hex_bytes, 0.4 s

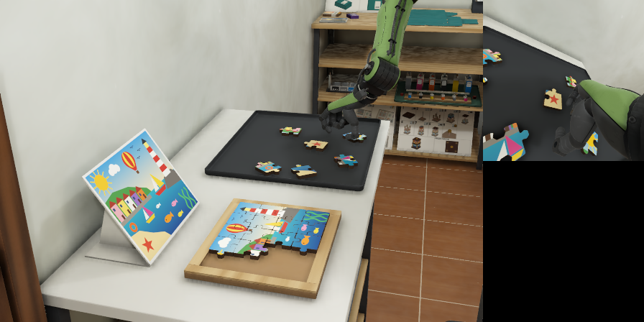R 247 585 1470, -4 100 1, -70 -3 72, 31, tips 16 16 108, 16 79 108, 7 44 75, -10 41 66. Base. Camera 623, -1 40 91, 100 3 0

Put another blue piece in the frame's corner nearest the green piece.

8017FA7F7800800800ADD8008008008008008008008008008008008008008005F8
